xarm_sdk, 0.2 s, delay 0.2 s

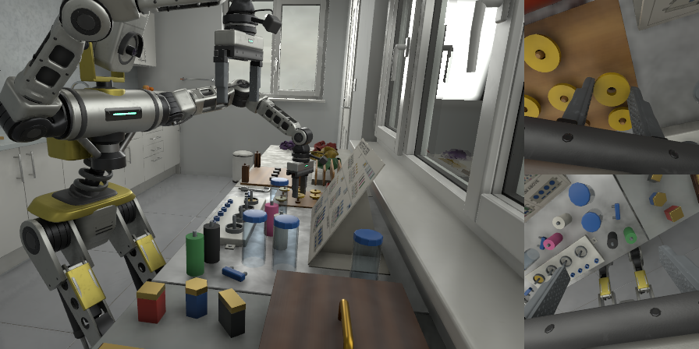R 491 -28 400, 0 0 -100, 0 -100 0, 110. L 416 506 45, 0 -1 -100, -17 -99 1, 42. Base. Camera 895 -660 420, -46 85 -24, 87 49 3
right.set_servo_cartesian([491.2, -28.5, 399.7, -180.0, 0.0, 0.0])
right.set_gripper_position(850)
left.set_servo_cartesian([416.0, 506.1, 44.9, 179.7, -0.2, -9.7])
left.set_gripper_position(322)
base.move(0.0, 0.0, 0.0)

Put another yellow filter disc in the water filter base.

right.set_servo_cartesian([490.8, -28.8, 400.0, -179.9, 0.0, 0.0])
left.set_servo_cartesian([425.3, 462.5, 126.3, 179.5, -0.2, -13.1])
left.set_gripper_position(245)
base.move(-0.2, 0.0, 0.0)
